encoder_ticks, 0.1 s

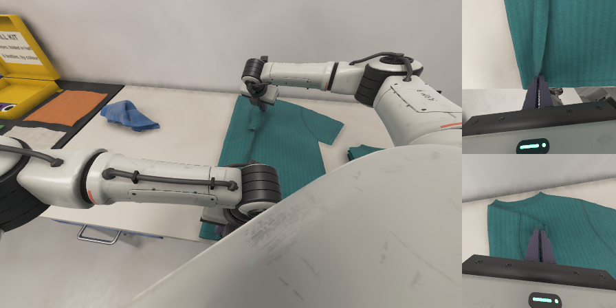R joints 79 54 -91 83 -130 82 -83, 582 -481 850, 27 -51 -82, -88 -47 0, 4. L joints 87 -17 -103 104 81 -94 82, 249 -79 827, 17 19 -97, -62 -74 -26, 4. Torso joints 331. Base. Head -32 52. Camera 134 -40 1294, 53 -33 -78, -52 -85 0
2950,2657,1012,2988,564,2986,1106,4,3036,1859,879,3228,2975,980,2977,4,331,0,0,2048,1689,2634

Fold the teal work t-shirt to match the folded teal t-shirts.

2940,2629,1010,2959,558,2977,1112,6,3036,1858,878,3228,2975,980,2977,2,331,0,0,2048,1690,2635
